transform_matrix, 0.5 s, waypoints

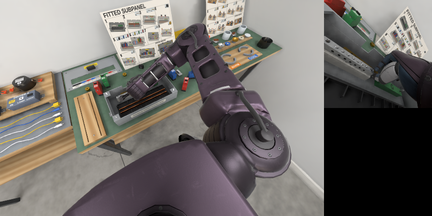R 525 -108 876, 21 -14 -97, 96 -18 23, 1, tips 13 30 104, 15 49 106, 5 38 53, -8 35 47, -18 35 43. Base. Camera 108 -34 1378, 41 -23 -88, -50 -87 0
matrix: 0.206 0.956 0.210 0.525 0.974 -0.180 -0.136 -0.108 -0.092 0.233 -0.968 0.876; gripper: 0.001; thumb: 0.013 0.030 0.104; index: 0.015 0.049 0.106; middle: 0.005 0.038 0.053; ring: -0.008 0.035 0.047; little: -0.018 0.035 0.043
base: 0.000 0.000 0.000

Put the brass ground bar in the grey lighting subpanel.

matrix: 0.202 0.961 0.189 0.526 0.953 -0.149 -0.262 -0.104 -0.224 0.233 -0.946 0.889; gripper: 0.000; thumb: 0.015 0.045 0.098; index: 0.016 0.031 0.098; middle: 0.005 0.038 0.052; ring: -0.009 0.035 0.047
